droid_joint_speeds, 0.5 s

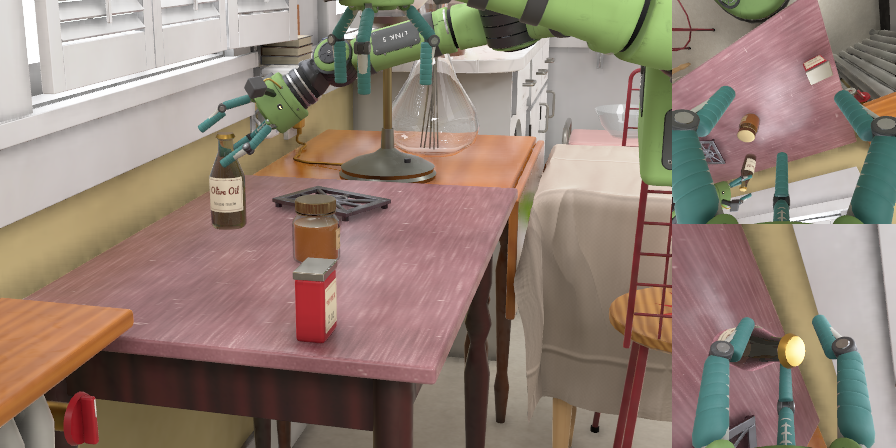R joints 85 43 -104 48 -49 23 -128, 755 -350 131, 78 26 -57, 54 18 82, 67. L joints 105 16 -80 97 106 -102 84, 413 6 279, 0 0 -100, 0 100 0, 102. Torso joints 674. Camera 150 1100 429, 27 -93 -26, -96 -27 -1

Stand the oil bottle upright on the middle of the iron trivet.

[0.00, -0.01, 0.00, -0.01, 0.00, 0.01, 0.00, 0.82, 0.00, 0.00, 0.00, 0.00, 0.00, 0.00, 0.00, 0.00, 0.000]
